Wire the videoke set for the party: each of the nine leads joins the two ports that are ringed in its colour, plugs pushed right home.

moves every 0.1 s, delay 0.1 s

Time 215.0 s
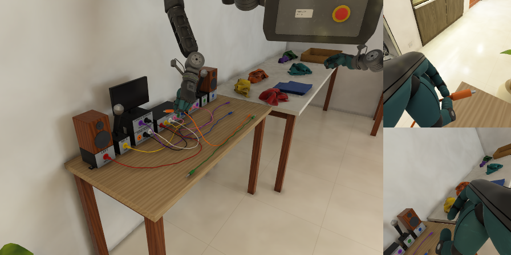C527 R659576563419544538534484593008t518530606i518564608m507543575r490540566e714549436 L481604491452588500486492599000t517463607i519447608m507455563r490457556e480486557

L480507549503529502500i501506497
L477517547503526502500t501493497i502507496
L476529542502520501500
L476541535501514501500i501506496
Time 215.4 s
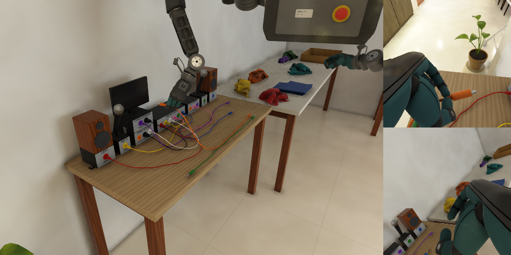C527 R659576563419544538534484593008t518530606i518564608m507543575r490540566e714549436 L471611511455587521524489597000t518463607i521448608m507455563r490457556e479488557

L476549529501510501500t501492496i500507496
L477552526501508501500
L477552526501508500500
L477552526501508500500
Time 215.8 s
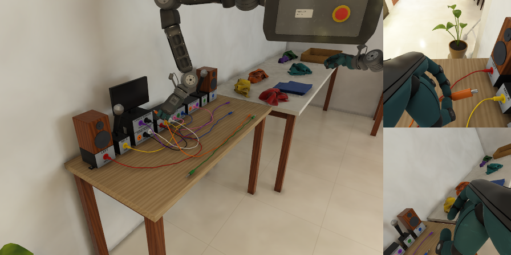C527 R659576563419544538534484593008t518530606i518564608m507543575r490540566e714549436 L461633523457586528537489592000t517463607i522448608m507455563r490457556e475505546

L476552526501507500500
L477553526501507501500
L477551525501507501500
L478546522501507500500
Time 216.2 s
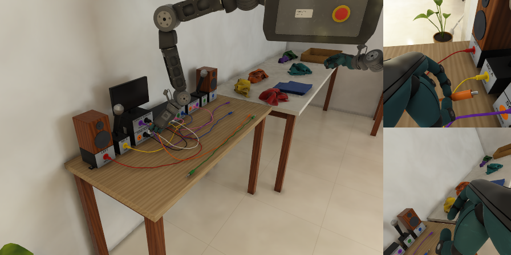C527 R659576563419544538534484593008t518530606i518564608m507543575r490540566e714549436 L450655534459585533546488588000t517463607i522448608m507455563r490457556e476525535

L479538520501505500500
L481530516
L483524513
L485519511
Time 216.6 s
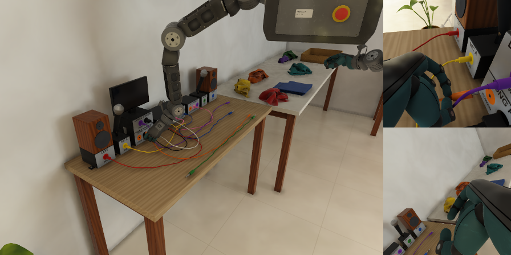C527 R659576563419544538534484593008t518530606i518564608m507543575r490540566e714549436 L442669542461585535550488586000t517463607i522448608m507455563r490457556e483540531

L489514509
Lt501494497i498505497
L498501501t501496498i498503498m500500501
Li498503498m500500502r500500502
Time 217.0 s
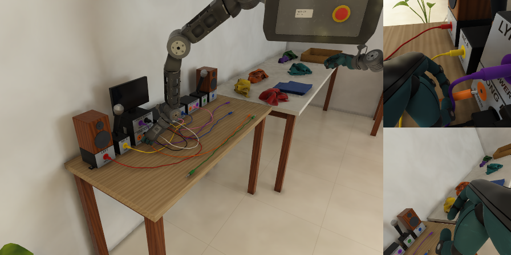C527 R659576563419544538534484593008t518530606i518564608m507543575r490540566e714549436 L439673544461585535550488586000t517463607i520448608m507455563r490457556e486545530

Lm500500503r500501502
Lr500501502
hold
hold
